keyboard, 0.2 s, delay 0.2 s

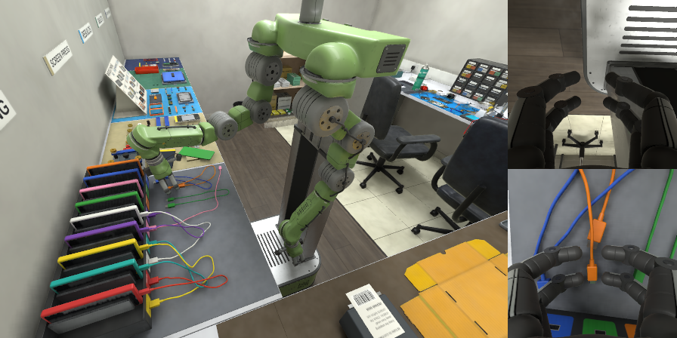R -312 663 685, 18 98 10, 51 0 -86, 20, tips 19 -18 131, 18 18 130, -18 19 131, -18 -19 131. L 246 1033 600, 25 96 9, -35 0 94, 30, tips 18 23 147, 18 -23 147, -18 -23 147, -18 23 147. Base. Camera 1495, 3 63 78, 100 -4 0

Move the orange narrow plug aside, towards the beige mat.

R> x1
